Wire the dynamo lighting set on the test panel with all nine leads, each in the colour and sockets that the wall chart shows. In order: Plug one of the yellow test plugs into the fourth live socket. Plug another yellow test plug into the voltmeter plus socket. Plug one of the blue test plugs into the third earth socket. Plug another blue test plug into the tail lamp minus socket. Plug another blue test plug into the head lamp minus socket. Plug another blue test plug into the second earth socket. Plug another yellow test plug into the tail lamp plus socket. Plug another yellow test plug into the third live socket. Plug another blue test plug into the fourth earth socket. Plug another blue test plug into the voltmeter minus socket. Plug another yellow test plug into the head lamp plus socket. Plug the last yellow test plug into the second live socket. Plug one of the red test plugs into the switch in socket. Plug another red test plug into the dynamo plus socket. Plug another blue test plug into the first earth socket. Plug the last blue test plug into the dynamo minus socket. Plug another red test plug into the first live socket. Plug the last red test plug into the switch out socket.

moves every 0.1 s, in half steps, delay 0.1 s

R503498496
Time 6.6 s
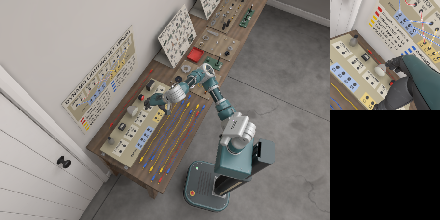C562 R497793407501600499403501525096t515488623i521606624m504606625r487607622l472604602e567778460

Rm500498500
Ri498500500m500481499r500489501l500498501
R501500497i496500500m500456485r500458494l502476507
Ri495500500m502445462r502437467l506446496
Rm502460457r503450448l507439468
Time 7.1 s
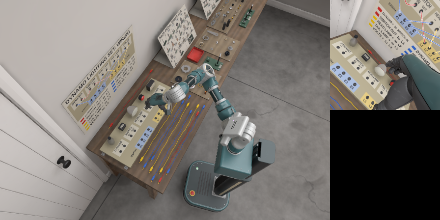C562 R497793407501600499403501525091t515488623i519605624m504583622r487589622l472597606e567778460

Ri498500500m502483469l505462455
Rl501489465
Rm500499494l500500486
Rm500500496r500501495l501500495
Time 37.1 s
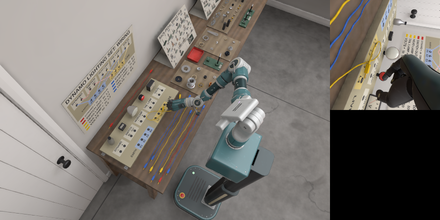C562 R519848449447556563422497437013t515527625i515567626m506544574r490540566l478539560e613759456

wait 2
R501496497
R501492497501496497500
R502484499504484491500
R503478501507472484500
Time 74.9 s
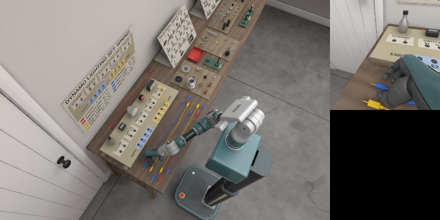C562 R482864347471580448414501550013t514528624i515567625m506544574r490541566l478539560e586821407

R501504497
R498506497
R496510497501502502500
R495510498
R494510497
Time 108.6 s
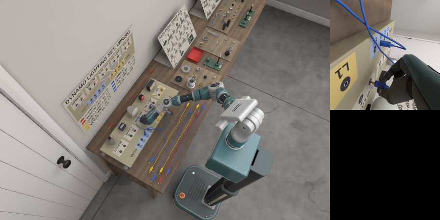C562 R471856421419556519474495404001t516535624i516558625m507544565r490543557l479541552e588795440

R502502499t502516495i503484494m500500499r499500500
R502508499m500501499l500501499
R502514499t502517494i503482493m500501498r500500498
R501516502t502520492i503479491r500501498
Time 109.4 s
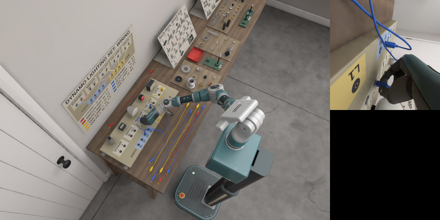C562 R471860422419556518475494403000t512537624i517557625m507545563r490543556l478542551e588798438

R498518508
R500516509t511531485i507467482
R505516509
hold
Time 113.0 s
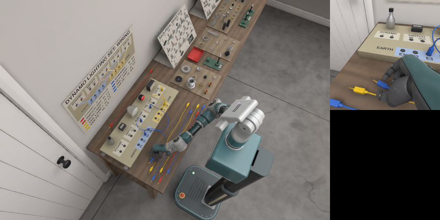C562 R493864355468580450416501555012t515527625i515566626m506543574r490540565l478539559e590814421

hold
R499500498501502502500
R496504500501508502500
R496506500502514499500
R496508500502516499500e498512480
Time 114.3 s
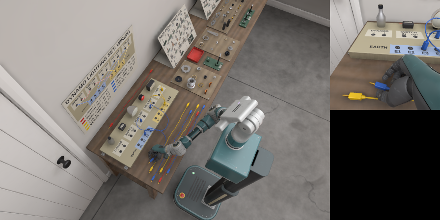C562 R490869357461581456426500567012t515527625i515566626m506543574r490540565l478539559e591818414

R501510497
R501500497
hold
hold
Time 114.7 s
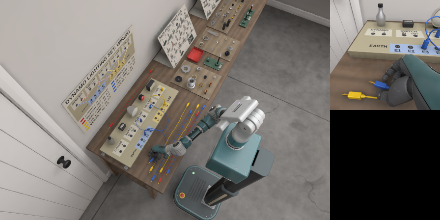C562 R490869357461581456426500567012t516528625i515566626m506543574r490540565l478539559e591819413

hold
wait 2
Rt500504500i501495500
Rt500506500i501493500
Ri501493500
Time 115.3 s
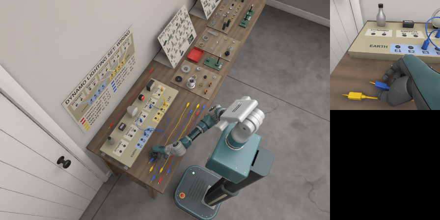C562 R490869357461581456426500567009t515529625i515564626m506543574r490540565l478539559e591819413

Rt499506500i500493500
Rt499505500i500494500
Rt499502499
Rt500506497i501493497m500500499
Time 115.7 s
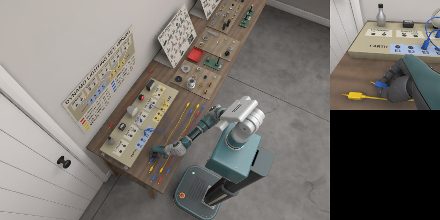C562 R490869357461581456426500567001t515534625i516558627m506543574r490540565l478539559e591819413

Rt501511496i502489495m500500497r500500497l501501498
Rt501508498i501493497
Ri501494498m500500497r500500497l501501497
Rm500500497r500500497
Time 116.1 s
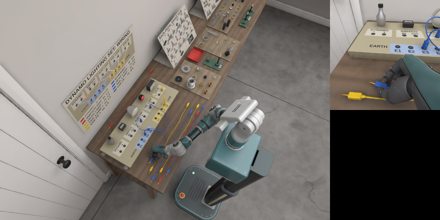C562 R490869357461581456426500567001t515534624i516557625m506544572r490540563l479540557e591819413

Rm500500497l500500498
R501500497
Rm500500497r500501498l500500498
hold
hold
Rm500500498r500501499l500501499
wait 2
R503492501503498501500
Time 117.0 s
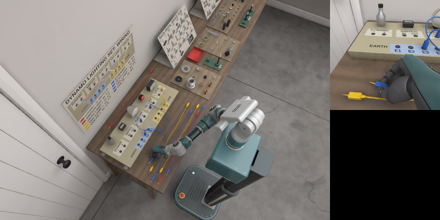C562 R490869357461581456426500567001t515534624i516557626m506544566r490541559l478541553e591819413

R504482503507496501500
R504466507521488500500
R503454510536478498500
R497446515547470499500
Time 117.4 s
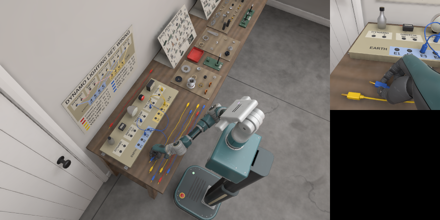C562 R491866358462583460423496564001t515534624i516557626m506544565r490541559l478541553e591817415

R492446518552468499500e452464541
R485450522555466499500e447460541
R481456524555466499500e449458535
R479460528555466499500
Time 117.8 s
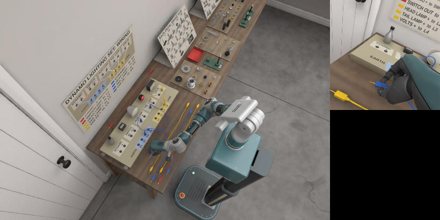C562 R490856363469594484411478540001t515534624i516557626m506544565r490541559l478541553e582811423

R476462532555466499500
R475468532554466498500
R473472533554466498500
R471476534555466499500e460450527
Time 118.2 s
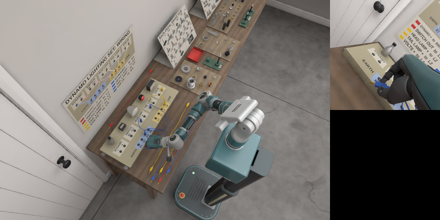C562 R485848371470594514405469506001t515534624i516557626m506544565r490541559l478541553e573802429

R469480535555466499500e463448528
R470486537555466499500e467452523
R470496537554466498500e474458519
R475512532554466498500e477466513
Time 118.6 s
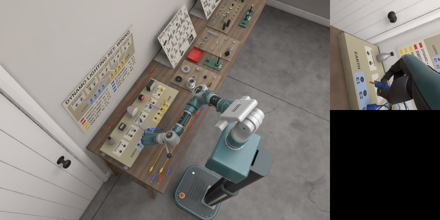C562 R478844380464584541408474471001t515534624i516557626m506544565r490541559l478541553e565792434

R481528527552466499500e480478505
R489538513547468499500t501508498i501493498r500501499e483490498
R497538504539474501500t501507498e486498492
R501528497526484501500e491502491
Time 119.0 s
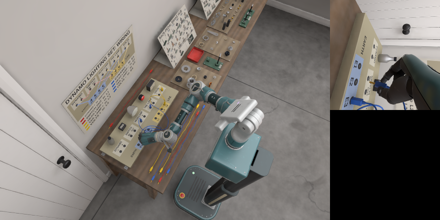C562 R474848387453566559418491444001t515535624i516557626m506544565r490542558l478541553e561787435

R503518496512492500500e497504495
hold
R501502497
R501500497500500500500
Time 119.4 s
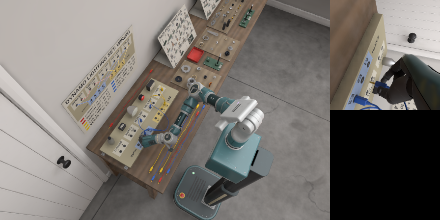C562 R473852387448558562423498437001t516535624i516557626m506544565r490542558l478541553e559788434

hold
hold
R501504497
R503510496
R503512496501500502500
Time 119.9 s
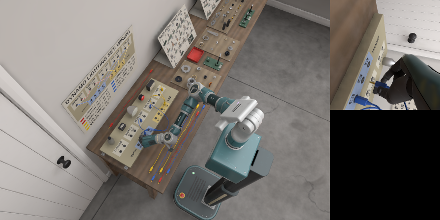C562 R473853387448558562423498437001t516535624i516557626m506544565r490542558l478541553e559788434

R503512496
R503512498
R502512499
R501510497
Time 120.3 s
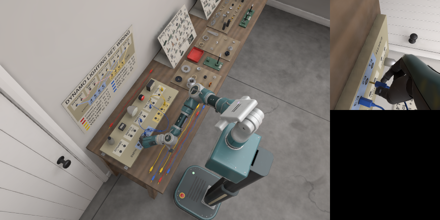C562 R474855386447558562423498437001t516535624i516557626m506544565r490542558l478541553e560790433

R501508497
R501506497
R501506497
hold
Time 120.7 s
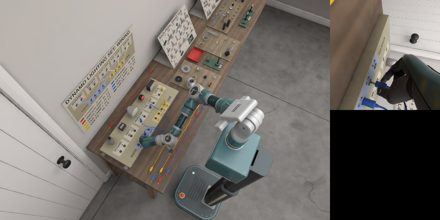C562 R474857387447558562423498437001t516535624i516557626m506544565r490542558l478541553e560791432

hold
hold
hold
R502500499t501508497i501491497
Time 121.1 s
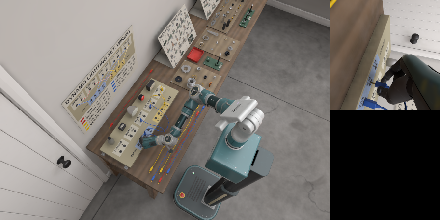C562 R474858386447558562423498437001t516535624i516557626m506544565r490542558l478541553e560791432

R504502500t502513496i503486495
R504508500t502516495i503484494m500501499l500500499
R504514500i503483494m500501498r500501499
R503518501t502517494i503481492l500501498
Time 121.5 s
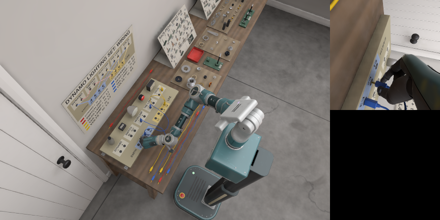C562 R474858387447558562423498437000t516535624i517557626m506544565r490542558l478541553e561792432

R504520503t502520492i503478490r499501499
R506522503t503523490i503474487m500500499
R507524505t505526488i502471485r500500499
R508524507t507529487i502468483
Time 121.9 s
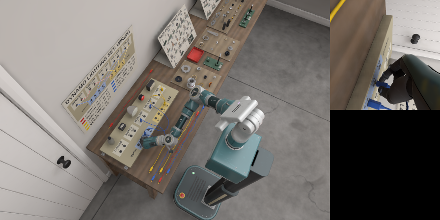C562 R474860387446557562423497436000t513537624i520557626m506545563r490543557l478542551e561793431

R507522508t508531485i505465481
R510518506t509531485i506466481
R511518503t511531485i507466481
Re497500499
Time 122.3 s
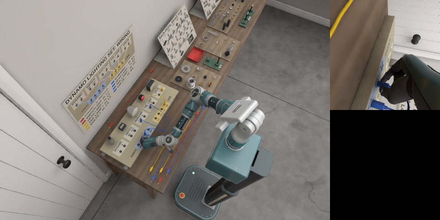C562 R474862387446557562423496436000t511538623i516558626m506545563r490543556l478542551e562794431

R511516503t507531485
hold
hold
R504508500t507524490i506473487
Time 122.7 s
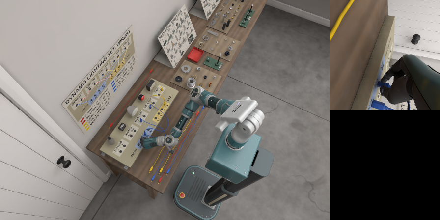C562 R474862387446557562423496436000t510538623i516558626m506545563r490543556l478542551e561794431

R501500497t503508498i502490497
R501500497t500499500i500501500
R503500496t500499500i500501500
R505492493497502499500t500499500i500501500
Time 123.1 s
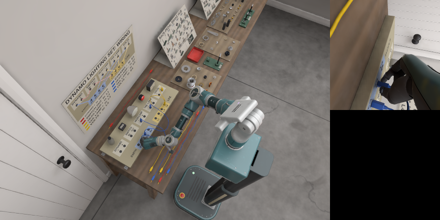C562 R474862387447558562423497437000t511537624i516559626m506545563r490543556l478542551e561793431

R510480485493506499500t500498500i500501500
R516466475476514498500t501494500i499504499m500500502r500499501l500499501
R522458465459522496500t502492500i499507499r500500503
R523462455449528494500t503494500i499505499m500499507r500499504l501498505e513506502
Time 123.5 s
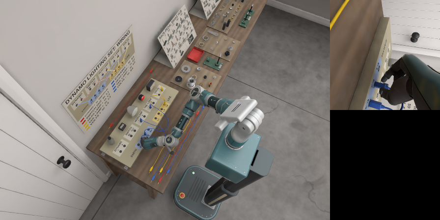C562 R476859384450563560420493441004t511534624i515562626m506545563r490543556l478542551e562793432

R521472447443530493500t503496501i500502500m500499504r500499503l501499503e510514494
R520482441442530494500m500499507r500498506l501499506e513524486
R521488440442532494500m500500505e518530483
R521492440443532493500t501500500m500500505r500499504l500499504
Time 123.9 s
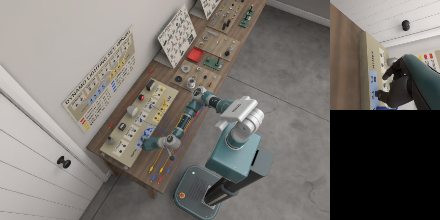C562 R481853373464585539409478464013t514527624i515567625m506543569r490541561l478540555e565796431

R522498442443530493500l500500502
R522502442442530494500r500500501
R522504442442530494500r500500501
R520508441443530493500e532540471
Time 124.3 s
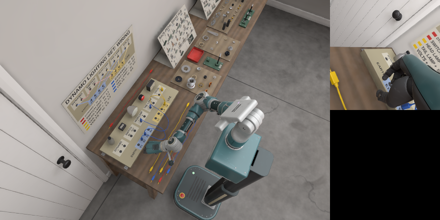C562 R486853360474596508403475496013t515527624i515567626m507543574r490540565l478539559e570804426

R520514441443530493500e534538467
R520522445442532494500e542540465
R518530451444532494500
R511538466449528494500
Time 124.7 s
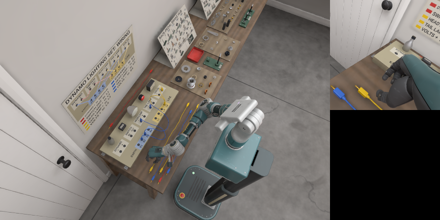C562 R490855347477593473405485526013t515527624i515567626m506543574r490540566l478539560e578812419

R504542479454524496500
R501536493469516497500
R501524497485508497500
R499510498496502500500
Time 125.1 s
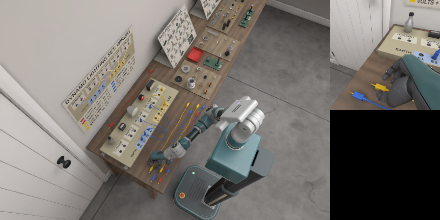C562 R492863342474582449411500545013t515527624i515567626m506543574r490540566l478539560e586818413

hold
hold
hold
R499502498
R497506499502502499500
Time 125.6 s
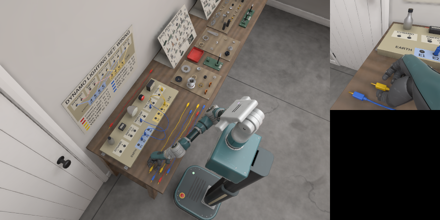C562 R491864342473580447411501546013t515527624i515567626m506543574r490540566l478539560e587819412

R495510498502504499500
R495510498501504502500
R495510498501504502500
R497510499
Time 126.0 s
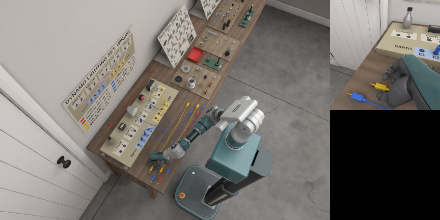C562 R490866342472581448412500548013t515527624i515567626m506543574r490540566l478539560e587819411

R499510498
R501510497
R501512497e497498502
R501512497
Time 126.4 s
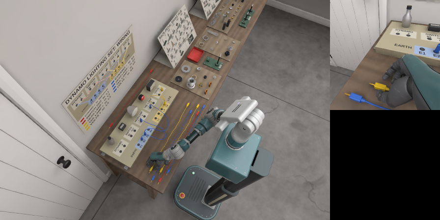C562 R490868342471581449413500549013t515527624i515567626m506543574r490540566l478539560e587820410

R501512497
R503512496
R501500497
R501498497
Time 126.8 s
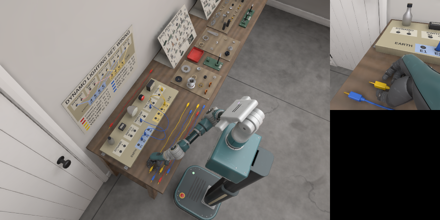C562 R490869342471581448413500549012t516528624i515567626m506543574r490540566l478539560e587820410

hold
hold
hold
hold
Rt500503500i500496500
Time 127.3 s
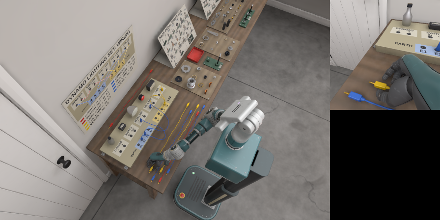C562 R490869342471581448413500549012t515527624i515567626m506543574r490540566l478539560e587820410

Rt500504500i500495500
Rt500504500i500494500
R501500497t500504500i501494500
Rt500504500i501494500
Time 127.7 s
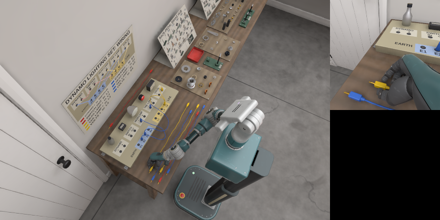C562 R490869342471581449413500549006t515531624i515561626m506543574r490540566l478539560e587820410

Rt500504500i501494500
Rt499502500
Rt500505499i501494498
Rt501510496i502489495m500500497r500500497l500500497
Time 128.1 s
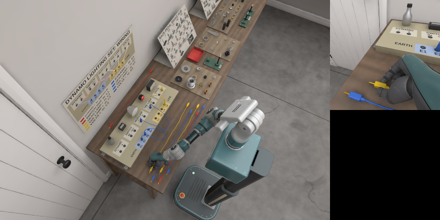C562 R490869342471581448413500549002t515533625i516557626m506543574r490540566l478539560e587820410

Rt501515495i502486494l501500497
Ri502487495m500500497r500500497
Ri502487495m500500497r500500497l501501498
Rm500500497l501500498
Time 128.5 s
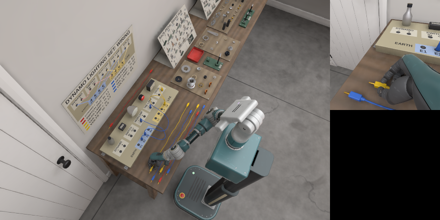C562 R490869342471581449413500549000t515534624i516556625m507544571r490540563l479539557e587820410

Rm500500497r500500497l500500498
Rm500500497r500500497l500500498
hold
Rt502514495m500500497r500501497l500501498
R502496499
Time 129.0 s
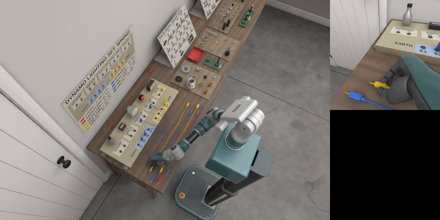C562 R490869342471581448413500549001t515534624i516556625m507544567r491540559l479540554e587820410

R503482505503498501500m500500497l500501498
R504460516506494503500t501509497i501491497m500501498r499501499
R506434536517484509500t501506498i501494498l500501499
R505416559529474516500m500501500r499501500e492446585
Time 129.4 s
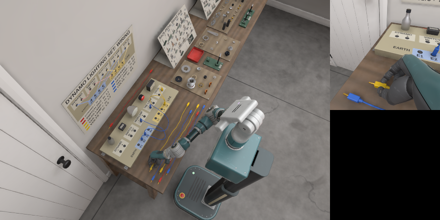C562 R490864345472582450411497546001t515534624i516556625m507544563r490542557l478541551e587819412

R505412582539464521500t501507498m500500501l500500501e495424606
R503420599543460524500e504408610
R504432610545456523500t501509498i501492498
R504442614546456525500t501507498i501493498
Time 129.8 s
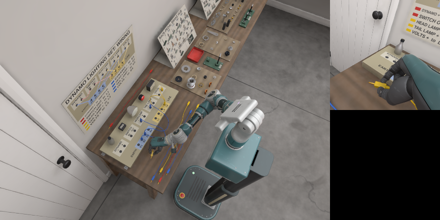C562 R491847364469589467405474518002t515534624i516557625m507545564r490542557l478541552e587805432

R504450617546456525500
R503458620546456525500
R503464624546456525500i501493498m500500501r500500501
R504472626546458525500
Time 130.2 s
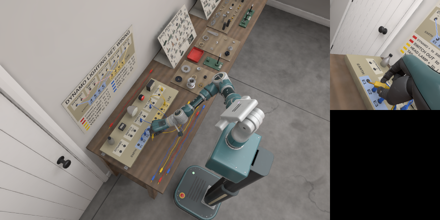C562 R491837389460591486412458477001t515534624i516557626m507545564r490542557l478541552e594783448

R504478626545458523500t501508498i501491497m499500500r500501500
R503484629545456523500t502510497i502490496m500500499r500501499l501500499
R503490629546456525500t501508498i501491497m500500498
R505500628546456525500t501507498i501493498m500500499e520488503
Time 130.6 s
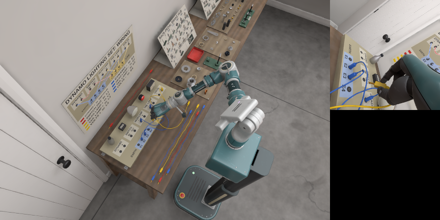C562 R491833417446584500433457439001t516534624i516556625m506545564r490543557l478541552e601766455

R505510628548456524500e508508498
R506524625547458522500t500506499i501494498m500500501l500500501
R504538614545458523500r500500501
R504554597542458522500
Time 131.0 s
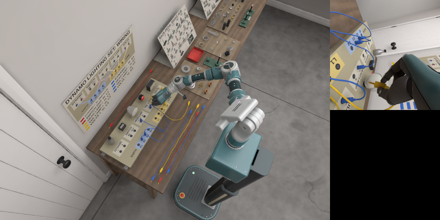C562 R491835445431572508463474411002t516534624i516556626m506545564r490543557l478541552e603766455

R503566567539464520500t501507498m500500501
R504568539530472517500t501508498i501493498
R503554514519482510500
R504534503509492504500t501506498i501493498
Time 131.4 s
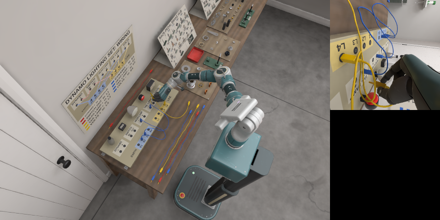C562 R491848458419559506488494401001t516534624i516557626m507545565r490543558l478541552e595775452

R501514497
Rt500507498i501492497
hold
R501498497
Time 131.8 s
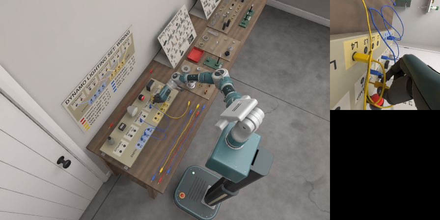C562 R491851458419558506490496401002t516534624i516556626m507545565r490543558l478541552e592778451

hold
hold
R501496497
hold
hold
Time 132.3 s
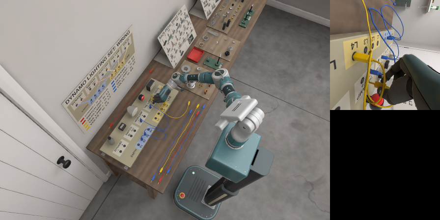C562 R491851458419558506490496401002t515534624i516556625m507545565r490543558l478541552e592778451

hold
R503504496501500502500
R503508496504500503500
R504512495504500503500
R503512496502500503500
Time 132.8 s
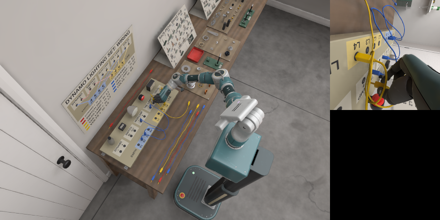C562 R491852458418557507490497401002t515534624i516556625m507545565r490543558l478541552e593779451

R503512496
R502510495501500502500
R502508495
R501508497
